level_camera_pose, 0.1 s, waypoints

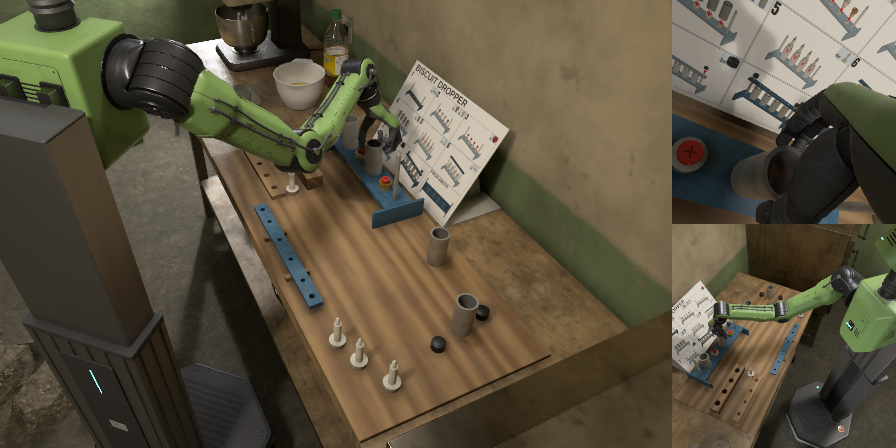R 107 814 1226, -23 97 -13, 95 25 18, 55, tips 15 12 125, 23 82 125, 6 82 125, -10 40 66. Base. Camera 969, 0 66 75, 100 0 0
R527703557477597487595525518055t500500500i500500500m500500500r500500500 B500500500

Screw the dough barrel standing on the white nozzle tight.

R526704557494595468577524558055r500500499
